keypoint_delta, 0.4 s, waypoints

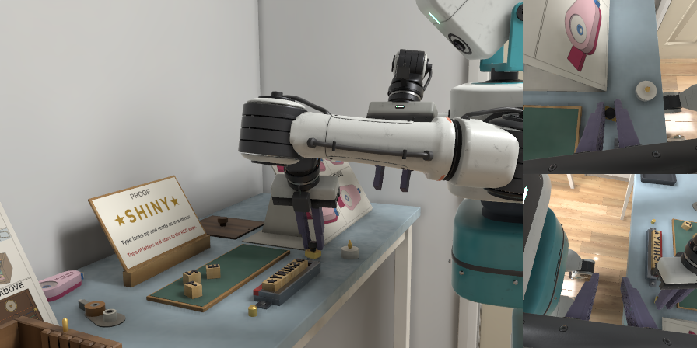R 244 211 1034, -24 87 -44, -88 0 48, 40. L 103 355 1130, 15 89 43, 94 0 -33, 18. Base. Camera 391, 0 18 98, 100 3 0

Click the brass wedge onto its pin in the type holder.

R500500500 L495446468473499512505499496 B500500500
